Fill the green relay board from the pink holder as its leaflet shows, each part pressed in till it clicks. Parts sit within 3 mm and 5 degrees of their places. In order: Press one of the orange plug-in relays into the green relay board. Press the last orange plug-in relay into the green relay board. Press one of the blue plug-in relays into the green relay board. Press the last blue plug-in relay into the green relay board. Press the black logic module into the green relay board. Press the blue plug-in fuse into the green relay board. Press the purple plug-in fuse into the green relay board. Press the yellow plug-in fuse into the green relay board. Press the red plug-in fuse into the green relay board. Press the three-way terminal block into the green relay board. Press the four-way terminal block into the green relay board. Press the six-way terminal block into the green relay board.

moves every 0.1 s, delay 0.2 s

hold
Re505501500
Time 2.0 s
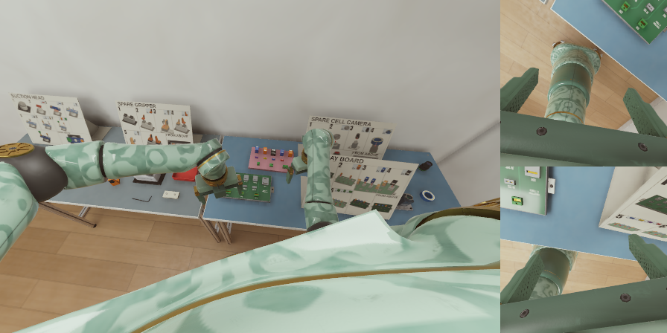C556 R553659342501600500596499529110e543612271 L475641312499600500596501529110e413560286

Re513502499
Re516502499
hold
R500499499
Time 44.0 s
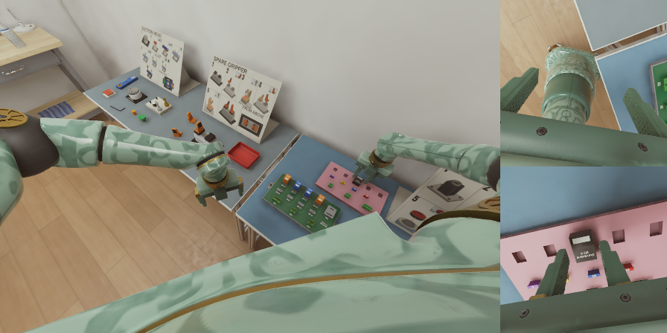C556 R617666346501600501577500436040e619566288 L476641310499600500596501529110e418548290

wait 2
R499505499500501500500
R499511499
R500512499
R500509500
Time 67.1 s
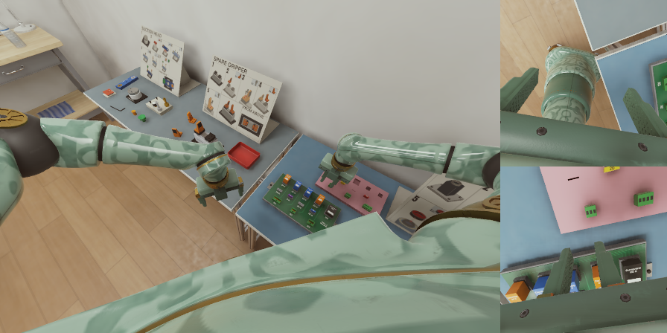C556 R580658338501600501577500436029e618566289 L476641310499600500596501529110e418548290

R533517510
R518515505
R508510501501501499500
R502504500
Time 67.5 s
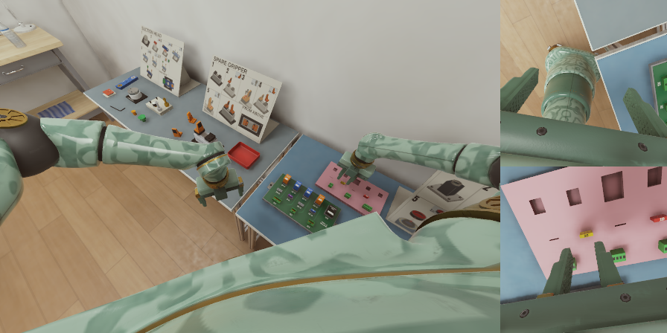C556 R598664343501600500576500436029e619566288 L476641310499600500596501529110e418548290

hold
hold
R499505500
R499510500
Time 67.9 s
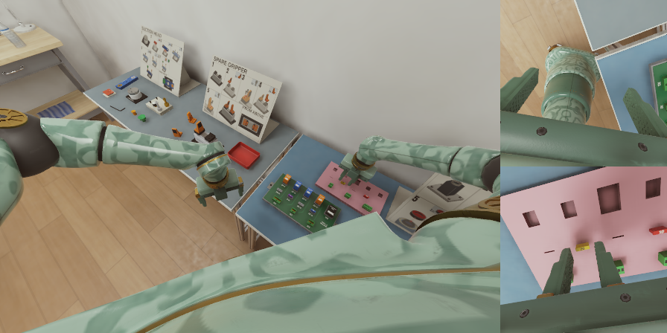C556 R601666343501600501576500435029e618568288 L476641310499600500596501529110e418548290

R499511500500499500500
R500509500
R500506500
hold
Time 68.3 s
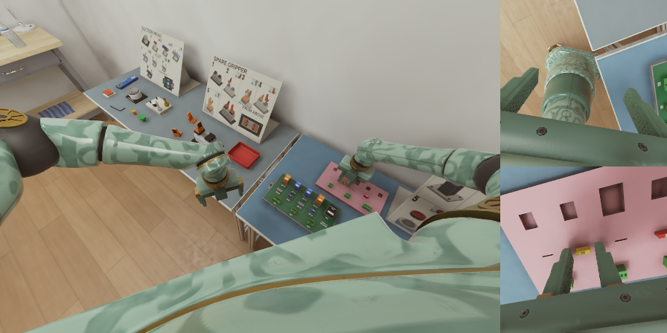C556 R601669343501600501576500435029e616570289 L476641310499600500596501529110e418548290

hold
R500500500500500500471
hold
hold
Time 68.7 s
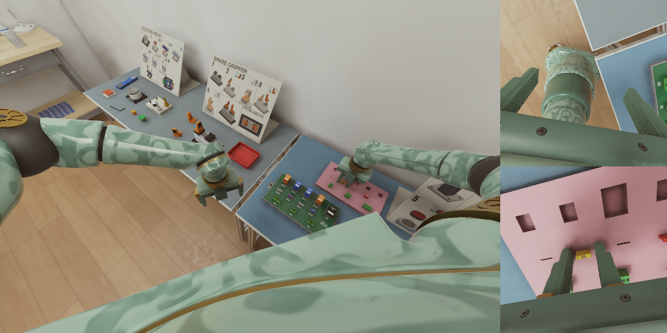C556 R601672344501600501576500436029e615571289 L476641310499600500596501529110e418548290

hold
R500498499
R500493499
R499486499
R495473498
